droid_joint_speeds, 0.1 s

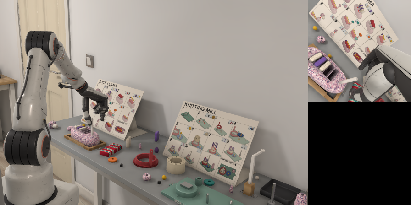R joints -22 27 95 -57 48 48, 704 154 967, -6 -19 -98, 97 -22 -2, 43, tips 21 22 177, 21 111 178, 9 62 105, -14 57 94, -30 56 84. Torso joints 520. Base. Camera -669 -732 1552, 89 36 -29, 39 -92 3

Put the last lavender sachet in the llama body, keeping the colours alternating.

[0.28, -0.11, 0.18, -0.16, -0.08, -0.24, 0.68, 0.000, 0.000, 0.000, 0.000, 0.000, 0.000, 0.000, 0.000, 0.000, 0.000, 0.000, 0.000, 0.000, 0.000, 0.000, 0.000, 0.000, 0.000, 0.00]
